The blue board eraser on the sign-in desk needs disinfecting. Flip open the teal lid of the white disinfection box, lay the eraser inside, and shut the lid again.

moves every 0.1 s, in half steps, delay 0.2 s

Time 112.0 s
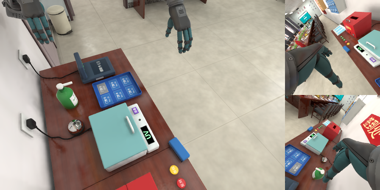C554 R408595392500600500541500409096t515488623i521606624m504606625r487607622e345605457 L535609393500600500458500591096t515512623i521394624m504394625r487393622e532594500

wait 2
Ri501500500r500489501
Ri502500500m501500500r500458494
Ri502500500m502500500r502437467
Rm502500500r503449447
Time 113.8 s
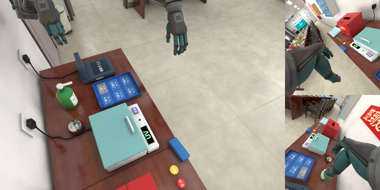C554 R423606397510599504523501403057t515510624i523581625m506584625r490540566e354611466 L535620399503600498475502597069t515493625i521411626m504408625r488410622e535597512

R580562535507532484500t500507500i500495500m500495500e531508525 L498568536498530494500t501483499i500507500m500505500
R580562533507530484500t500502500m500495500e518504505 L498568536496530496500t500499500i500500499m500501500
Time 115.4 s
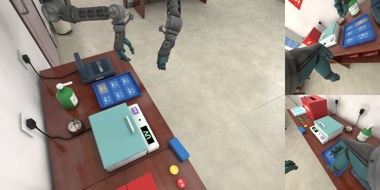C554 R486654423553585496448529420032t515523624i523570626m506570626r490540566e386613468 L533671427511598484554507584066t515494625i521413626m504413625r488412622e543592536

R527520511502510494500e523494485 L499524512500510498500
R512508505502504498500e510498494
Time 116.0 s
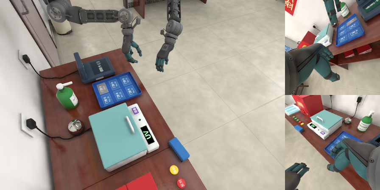C554 R495660427558581492441534427032t515523624i523570626m506570626r490540566e393611464 L533678430512598482562507578066t515494625i521413626m504413625r488412622e543592536

B511500491
B523500481
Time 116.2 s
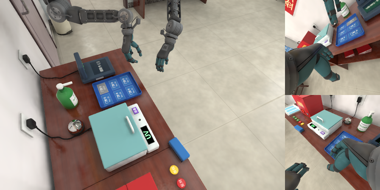C554 R495660427558581492441534427032t515523624i523570626m506570626r490540566e393611464 L533678430512598482562507578066t515494625i521413626m504413625r488412622e543592536

B535500472
B545501463
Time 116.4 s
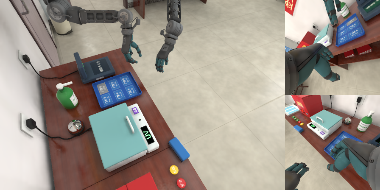C554 R494660425557581492440535428032t515523624i523570626m506570626r490540566e393611463 L532678428512598482563507577066t515494625i521413626m504413625r488412622e544592533

B553503456
B560505450
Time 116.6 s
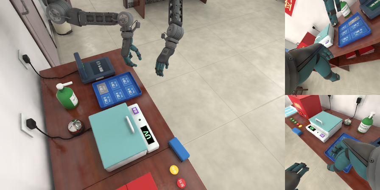C554 R494660413557581488437534431032t515523624i523570626m506570626r490540566e395611455 L532678414511598481567507574066t515494625i521413626m504413625r488412622e550592515

R502500498 B565507447
B567510445
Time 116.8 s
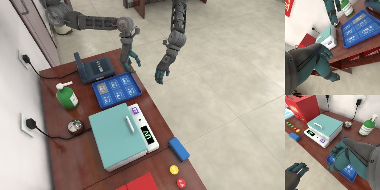C554 R493660402556581486433534434032t515523624i523570626m506570626r490540566e396611451 L531678402510598481571507570066t515494625i521413626m504413625r488412622e553592505

B566513445
B564515446
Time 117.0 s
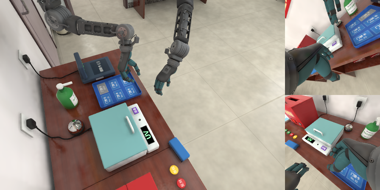C554 R491660381555581480427534441032t515523624i523570626m506570626r490540566e400611437 L529678377508598480577507563066t515494625i521413626m504413625r488412622e562592472

L499500503 B559517450
B552517455
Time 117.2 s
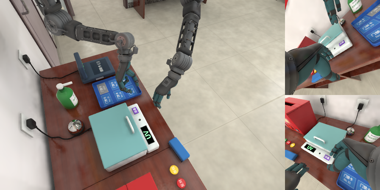C554 R489660369553581477424534445032t515523624i523570626m506570626r490540566e401611432 L527678362507598479581507558066t515494625i521413626m504413625r488412622e565592461

B543515461
B534513469
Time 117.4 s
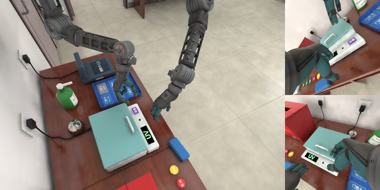C554 R487660353551581473420534451032t515523624i523570626m506570626r490540566e405611424 L524678344505598479585507552066t515494625i521413626m504413625r488412622e570592440

B524511478
B513507488
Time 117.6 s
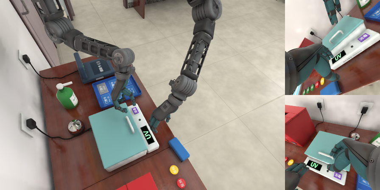C554 R486660342550581470417535456032t515523624i523570626m506570626r490540566e407611418 L522678330504598479588507547066t515494625i521413626m504413625r488412622e573592424

hold
hold
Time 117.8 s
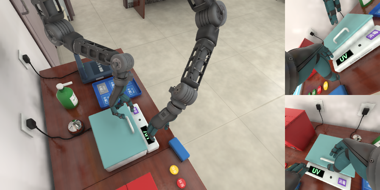C554 R484660336549581468415534459032t515523624i523570626m506570626r490540566e409611414 L520678323503598478590507544066t515494625i521413626m504413625r488412622e575592414

hold
hold
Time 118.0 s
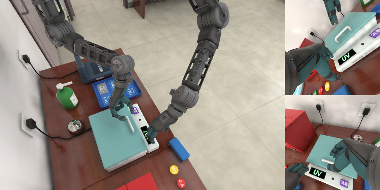C554 R484660334548581468415534460032t515523624i523570626m506570626r490540566e409611413 L520678321503598478590507543066t515494625i521413626m504413625r488412622e575592412

hold
hold
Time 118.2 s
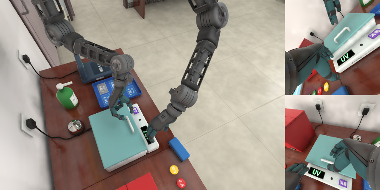C554 R484660335548581468415534460032t515523624i523570626m506570626r490540566e409611413 L520678322503598479590507543066t515494625i521413626m504413625r488412622e575592413

R496518497e492498489 L498514501
R497538495e487496475 L498530501
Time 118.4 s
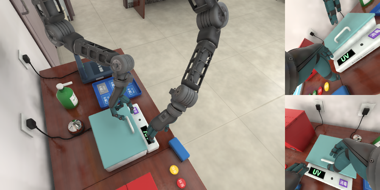C554 R484660335548581468415534460032t515523624i523570626m506570626r490540566e409611413 L520678322503598478590507543066t515494625i521413626m504413625r488412622e575592413

R500548491e491492466 L496542502500502500500
R508548489e502488462 L498546501
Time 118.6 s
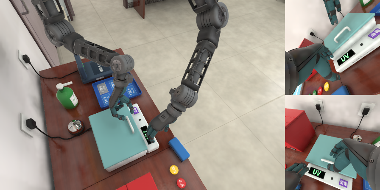C554 R484661335548581468415534460032t515523624i523570626m506570626r490540566e408611412 L520679322503598478590507543066t515494625i521413626m504413625r488412622e575593412

R514542488500502500500e510486463 L502542499
R514536488e513486466 L500536500
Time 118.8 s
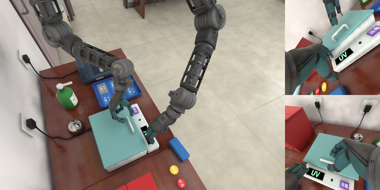C554 R484666334548582468415534460032t515523624i523570626m506570626r490540566e407610409 L520683322503598479590507543066t515494625i521413626m504413625r488412622e573594412

R513528491e513488473 L501528502
R511522492e512490480 L503520501
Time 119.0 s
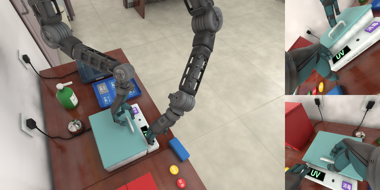C554 R485671333548581467415534460032t515523624i523570626m506570626r490540566e408609405 L520688322503598479590507542066t515494625i521413626m504413625r488412622e570596411

R507512496e508494489 L504516503
L502516504
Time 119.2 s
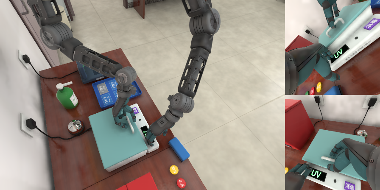C554 R487674331548581467415534461032t515523624i523570626m506570626r490540566e410608402 L520691322502598478590507542066t515494625i521413625m504413625r488412622e568597411

Rm500503501
Rt500505500i500493500m500497501 Li500502500
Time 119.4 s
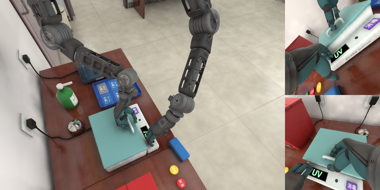C554 R488675331548581467415534461031t515523624i523570626m506568625r490540566e411607401 L520691322501597478590509542067t515494625i521412625m504413625r488412622e568598411

hold
Rt500505500i500493500m500496501
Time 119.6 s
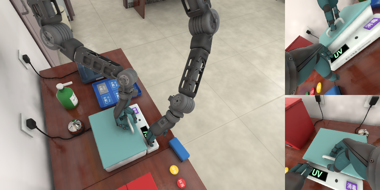C554 R488675331548581467415534461031t515523624i523570626m506568625r490540566e411607400 L520691322501597477590509542067t515494625i521411625m504413625r488412622e568598411

Rt500504500i500493499m500496500
Rt500504500i500493499m500496500 Li501504501
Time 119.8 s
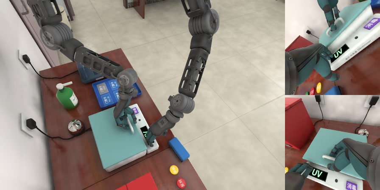C554 R488675331548582467415534461023t515527624i524565626m506565625r490540566e411607400 L520691322501597477590509542067t515494625i521411625m504413625r488412622e567598411

Rt500504500i500494500m500495500
Rt500504500i500499500m500496500 Li501505501
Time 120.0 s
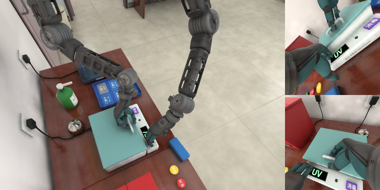C554 R488675331548582467415534461017t515529624i524560626m506562625r490540566e411607401 L520691322501597477590509542068t515494625i521411625m504413625r488412622e567598411

Rt500504500i500500499m500495500
Rt500505500i500501499m500495500 Li501506501
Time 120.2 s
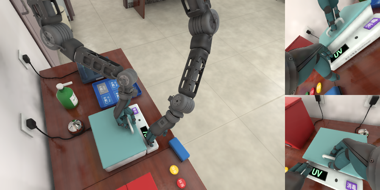C554 R488676331548582467415534461012t515532624i524559626m506559625r490540566e411607401 L519691321501597477590509542068t515494625i521411625m504413625r488412622e567598411

Rt500505500m500495500
R500500500t500505500m500495500 Li501507501
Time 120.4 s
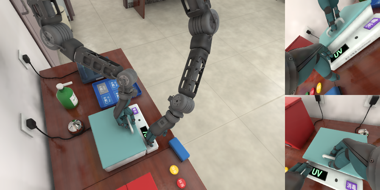C554 R488676331548582467415534461009t515534624i524560626m506557625r490540566e411607401 L519691321501597477590509542068t515494625i521410625m504413625r488412622e567598411

Rt500505500m500496500 Li500508501
Rt500505500
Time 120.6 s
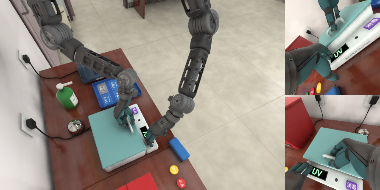C554 R488676331548581467415534461005t515537624i524561625m506554625r490540566e411607401 L519691321501597477590509542068t515494625i521410625m504413625r488412622e567598411

Rt500504498i499497499m500498499r500500499 Li500509501
Rt501517492i498491497m499492495r500500497 Li500510500
